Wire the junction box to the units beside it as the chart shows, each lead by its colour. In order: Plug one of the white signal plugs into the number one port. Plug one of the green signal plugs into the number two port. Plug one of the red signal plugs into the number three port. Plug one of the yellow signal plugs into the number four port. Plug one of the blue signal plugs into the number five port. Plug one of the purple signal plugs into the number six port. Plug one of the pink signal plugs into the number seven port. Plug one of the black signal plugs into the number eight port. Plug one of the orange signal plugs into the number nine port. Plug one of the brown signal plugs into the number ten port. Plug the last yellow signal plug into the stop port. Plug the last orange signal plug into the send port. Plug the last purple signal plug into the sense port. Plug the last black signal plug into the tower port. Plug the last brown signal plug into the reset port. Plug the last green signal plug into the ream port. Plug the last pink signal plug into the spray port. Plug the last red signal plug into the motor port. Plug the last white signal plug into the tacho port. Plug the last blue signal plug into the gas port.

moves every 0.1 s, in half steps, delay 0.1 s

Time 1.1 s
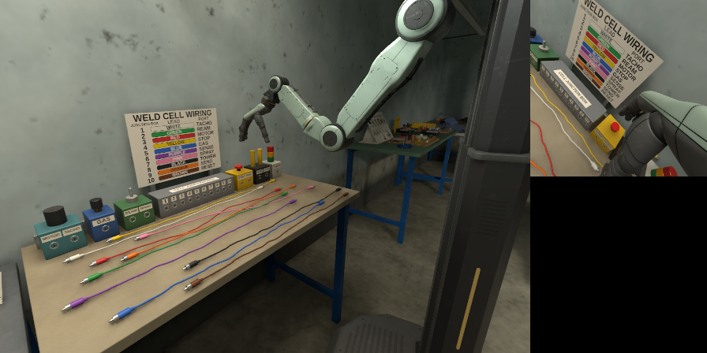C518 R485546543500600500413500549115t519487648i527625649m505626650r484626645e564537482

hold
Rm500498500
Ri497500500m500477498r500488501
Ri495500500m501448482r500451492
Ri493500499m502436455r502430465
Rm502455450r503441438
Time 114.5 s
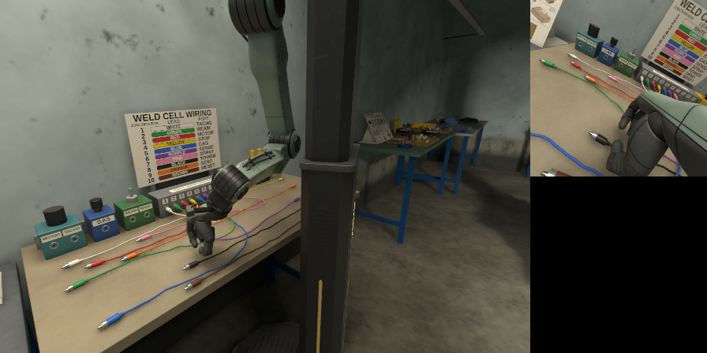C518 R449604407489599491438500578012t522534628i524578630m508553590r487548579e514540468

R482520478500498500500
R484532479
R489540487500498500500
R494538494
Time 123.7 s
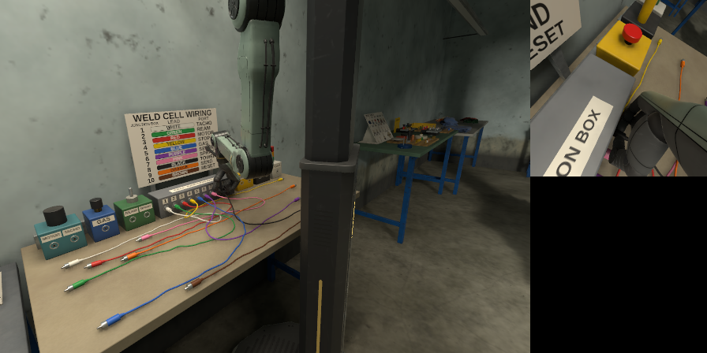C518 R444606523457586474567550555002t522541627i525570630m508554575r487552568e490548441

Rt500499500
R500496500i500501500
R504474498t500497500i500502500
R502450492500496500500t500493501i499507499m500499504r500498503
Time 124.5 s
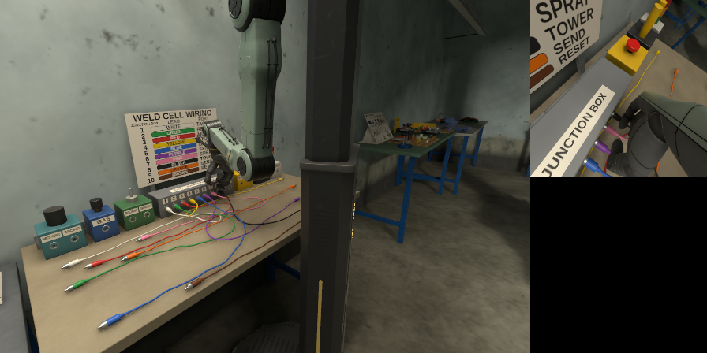C518 R438593512464589472560545566012t522535628i523579630m508552584r487550574e491549437

R438484407513450494500r500498505
R442488405515448495500m500500502
R444492404514448496500
R446494405513450498500
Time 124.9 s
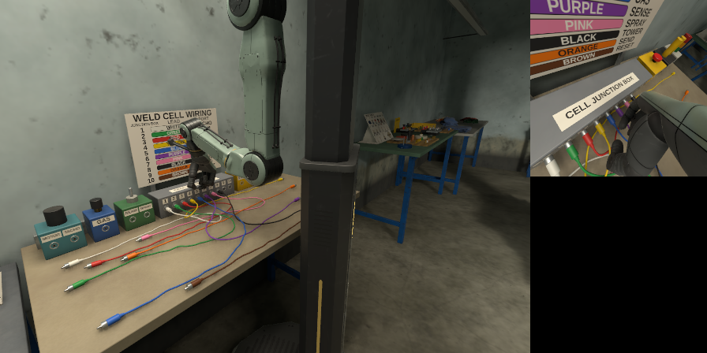C518 R425590492480594472532533589012t522535628i523578630m508552589r487548580e496549429

R447498403513452501500
R450500402512452502500
R454502403514452503500m500500501
R457504402513452505500
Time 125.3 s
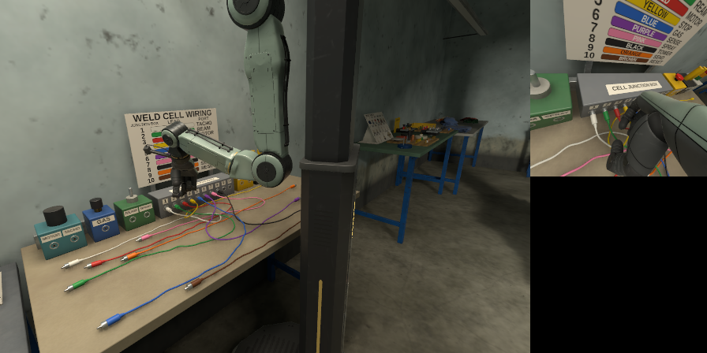C518 R415589470490597478498522598012t522534628i523578630m508552589r487548580e503549426

R459510398512450507500
R459512394512450507500
R462516393513450510500
R465522392512450511500
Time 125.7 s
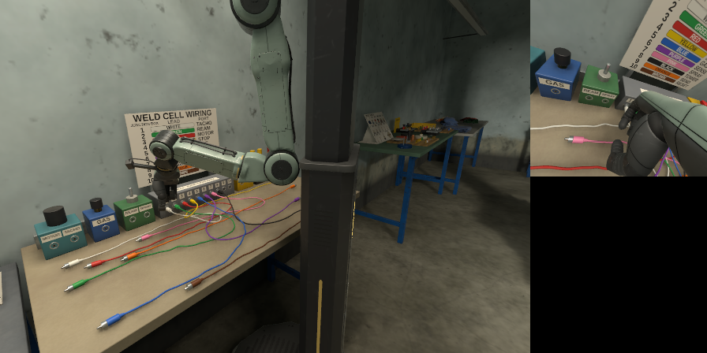C518 R406591448493599487462509592012t522535628i523578630m508552590r487548580e510548428

R470532391508458509500
R474542388505468507500
R480548410501480505500
R489548443498490503500
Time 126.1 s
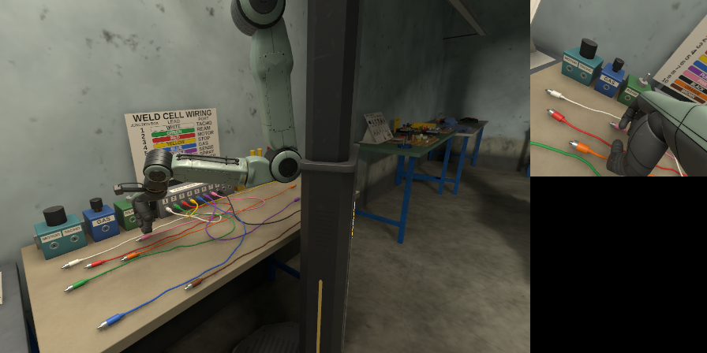C518 R400599425490599493437500578012t522535628i523578630m508552590r487548580e511548433

R496532470
R499512490
hold
hold
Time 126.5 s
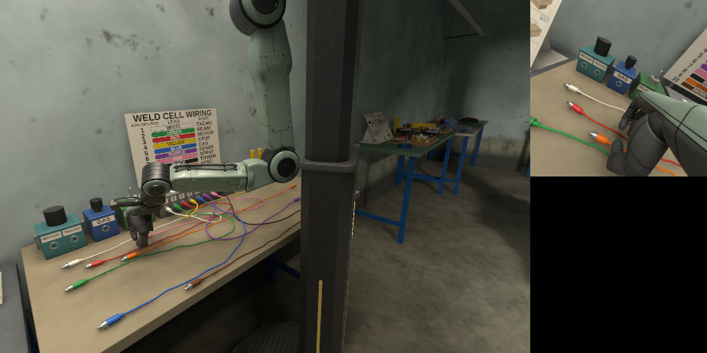C518 R399604419489599491435500576012t522535628i523578630m508552590r487548580e509548433

R491510488498504499500
R482520478498506499500
R482532483500506500500
R488540489500504500500
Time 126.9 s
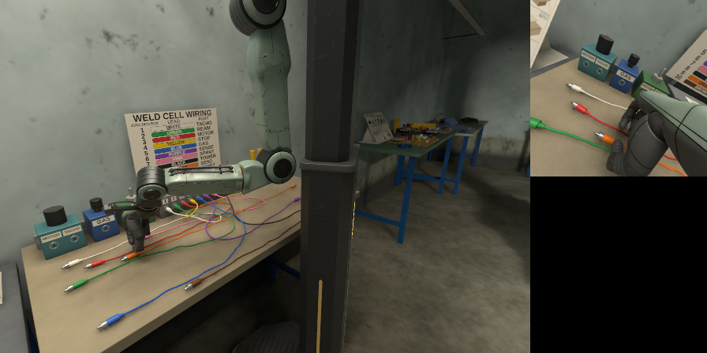C518 R396607416489599491438500578012t522535628i523578630m508552590r487548580e506549432

R495540493500502500500
R499532497
R500518500
hold
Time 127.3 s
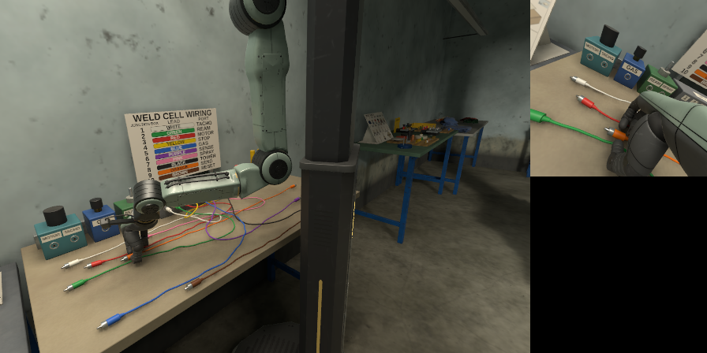C518 R395614415489599491439500579011t522535627i523578630m508552590r487548580e502549431

Rt501499502
hold
hold
Rt501498502i500498500
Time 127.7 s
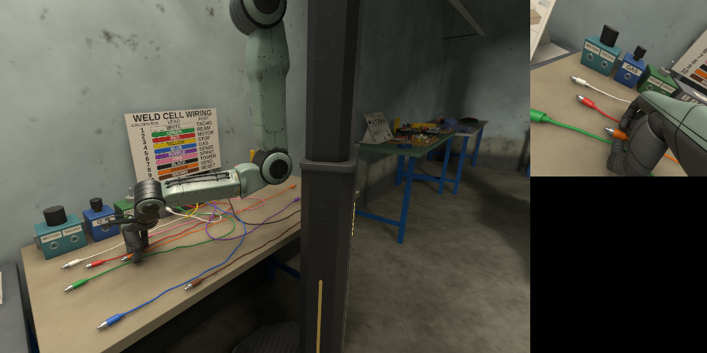C518 R395615415489599491439500579011t522535627i523578630m508552590r487548580e503549431

Ri500495500
hold
Rt500499501i500495500
Ri500495500
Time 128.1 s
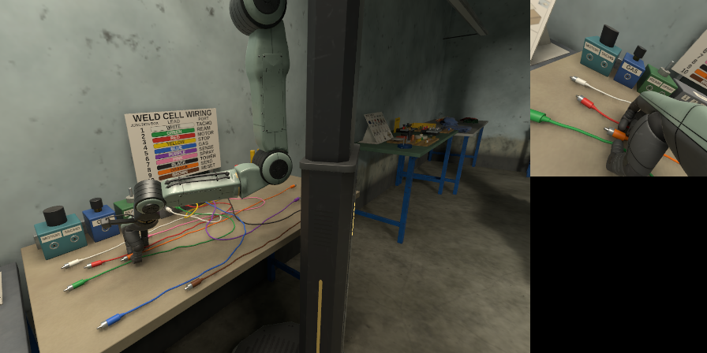C518 R395614415489599491439500579010t522535627i524574630m508552590r487548580e503549431

Ri500495500
Ri500495500
Ri500495500
Ri501495500
